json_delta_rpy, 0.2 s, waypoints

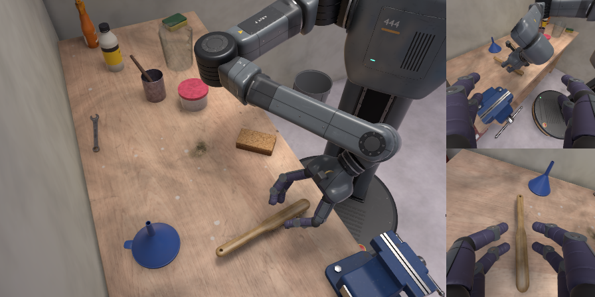R 575 -127 984, 47 -52 -71, -54 -81 24, 45, tips 22 -32 176, 22 32 176, -22 32 176, -22 -32 176. L 508 167 1188, -1 -82 -58, -100 0 2, 151, tips 22 88 176, 22 -88 176, -22 -88 176, -22 88 176. Camera 1034 -61 1747, -57 -29 -77, -44 90 -2

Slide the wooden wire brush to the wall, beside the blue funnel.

{"right": {"position": {"x": 0.8, "y": -1.5, "z": -4.1}, "rotation": {"roll": 0.2, "pitch": 0.1, "yaw": 0.1}, "thumb": {"thumb_x": 0.0, "thumb_y": -0.4, "thumb_z": -0.2}, "index": {"index_x": 0.0, "index_y": 0.4, "index_z": 0.1}, "middle": {"middle_x": 0.0, "middle_y": 0.5, "middle_z": -0.2}, "ring": {"ring_x": 0.0, "ring_y": -0.4, "ring_z": 0.1}}, "left": {"position": {"x": 0.0, "y": -0.1, "z": 0.1}}}
